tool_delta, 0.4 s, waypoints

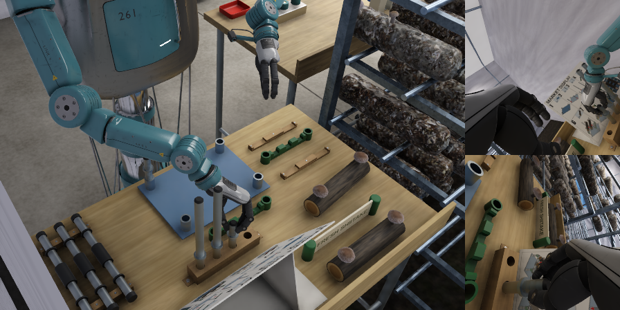R 34 953 715, 1 93 -37, 100 1 3, 12, tips 15 32 124, 24 60 125, 6 58 125. L 115 758 991, 8 85 -52, -13 53 84, 36, tips 15 -21 124, 24 -72 125, 6 -72 125. Base. Camera 1066, 2 70 71, 100 -3 0

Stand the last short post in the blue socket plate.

R480500451500500500489t502519493i498489496m500491496 L500500500500500500501t500501500i500500500 B500500500
